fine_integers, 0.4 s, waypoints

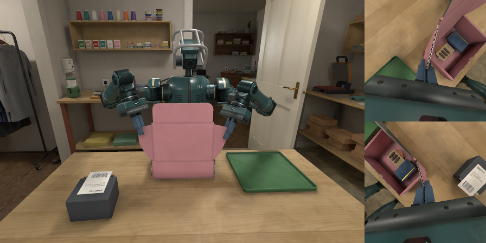R 581 -214 1031, 23 30 -93, 84 -54 3, 2. L 583 107 1007, 33 -45 -83, -84 -54 -4, 2. Base. Camera 1244 -84 1303, -94 4 -33, 4 100 0
58119,-21371,103101,-25751,-14197,-5277,215,58251,10676,100675,24423,-13504,7682,210,0,0,0

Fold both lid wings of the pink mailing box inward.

56485,-20487,102797,-27934,-10250,-6291,0,56521,9587,100347,26718,-9907,9004,0,-4,-22,0
